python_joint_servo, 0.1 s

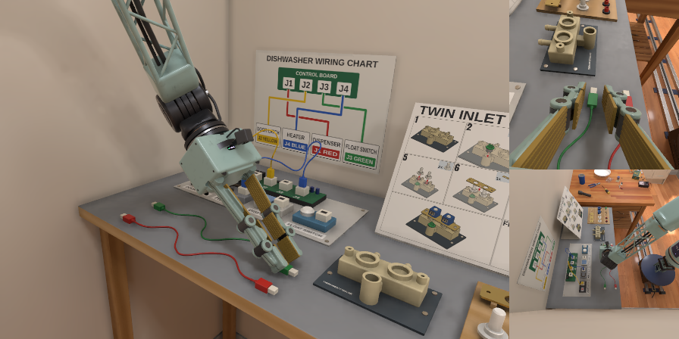R joints -16 58 89 -50 65 -35, 850 -8 35, -5 -74 -67, -100 6 0, 31. Torso joints 151. Base. Camera 379 -294 379, 76 56 -33, 60 -80 3
arm.servo_j([-0.282, 1.007, 1.548, -0.879, 1.141, -0.612])
arm.gripper.move(0.031)
torso.move(0.151)
base.move(0.000, 0.000, 0.000)

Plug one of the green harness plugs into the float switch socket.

arm.servo_j([-0.284, 1.010, 1.551, -0.885, 1.134, -0.610])
